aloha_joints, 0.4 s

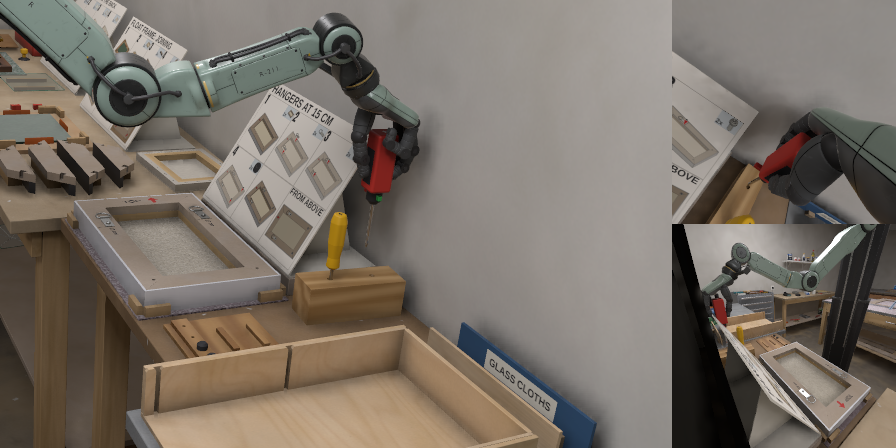R joints 33 41 73 8 -77 -12, 725 -366 267, 1 -1 -100, 94 -35 1, 35, tips 20 27 148, 30 82 150, 9 82 151, -14 52 68. Torso joints 830. Camera -582 -1372 783, 72 60 -36, 67 -73 12
[0.576, 0.709, 1.278, 0.132, -1.345, -0.210, 0.31, 0.020, 0.027, 0.148, 0.030, 0.082, 0.150, 0.009, 0.082, 0.151, -0.014, 0.052, 0.068, 0.830]

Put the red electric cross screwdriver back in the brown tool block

[0.577, 0.729, 1.168, 0.108, -1.255, -0.192, 0.17, 0.023, 0.070, 0.133, 0.028, 0.061, 0.143, 0.008, 0.061, 0.142, -0.014, 0.052, 0.068, 0.830]
